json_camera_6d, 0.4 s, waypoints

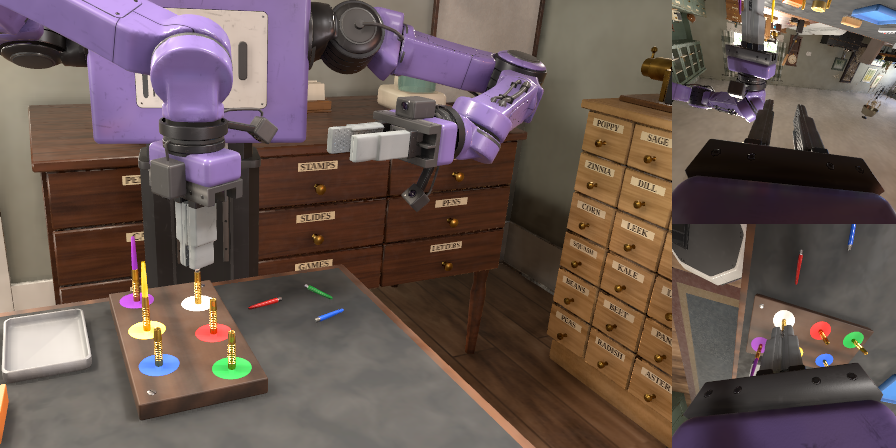R -155 34 728, -5 93 36, 79 26 -56, 4. L 15 -88 716, -78 15 -60, 62 31 -73, 30. Camera 1179, 5 -93 -36
{"right": {"position": [-0.155, 0.034, 0.728], "rotation": [0.617, -0.252, 0.746, 0.785, 0.259, -0.562], "gripper": 0.004}, "left": {"position": [0.015, -0.088, 0.716], "rotation": [-0.071, 0.939, 0.336, 0.616, 0.306, -0.726], "gripper": 0.030}}

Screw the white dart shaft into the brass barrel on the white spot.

{"right": {"position": [-0.155, 0.034, 0.728], "rotation": [0.617, -0.252, 0.746, 0.786, 0.259, -0.562], "gripper": 0.019}, "left": {"position": [0.015, -0.088, 0.716], "rotation": [-0.071, 0.939, 0.336, 0.616, 0.306, -0.726], "gripper": 0.030}}
